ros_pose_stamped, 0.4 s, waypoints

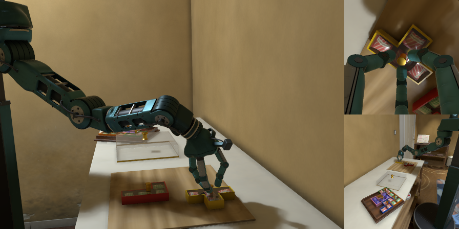R 738 -40 853, 20 6 -98, -82 -53 -20, 24, tips 0 -20 152, 18 10 152, -18 10 152. Base. Camera 923 -906 1214, -31 93 -18, 95 31 -3
pose: {position: {x: 0.7379, y: -0.0397, z: 0.8534}, orientation: {x: -0.872, y: 0.478, z: -0.072, w: 0.074}}
gripper: {position: 0.0241}
thumb: {thumb_x: 0.0000, thumb_y: -0.0201, thumb_z: 0.1520}
index: {index_x: 0.0177, index_y: 0.0102, index_z: 0.1523}
middle: {middle_x: -0.0177, middle_y: 0.0102, middle_z: 0.1523}
base: {forward: 0.0000, left: 0.0000, turn_left: 0.000}

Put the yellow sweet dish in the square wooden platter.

pose: {position: {x: 0.7379, y: -0.0397, z: 0.8474}, orientation: {x: -0.872, y: 0.477, z: -0.077, w: 0.073}}
gripper: {position: 0.0112}
thumb: {thumb_x: 0.0000, thumb_y: -0.0135, thumb_z: 0.1520}
index: {index_x: 0.0114, index_y: 0.0069, index_z: 0.1524}
middle: {middle_x: -0.0114, middle_y: 0.0069, middle_z: 0.1523}
base: {forward: 0.0000, left: -0.0001, turn_left: 0.000}
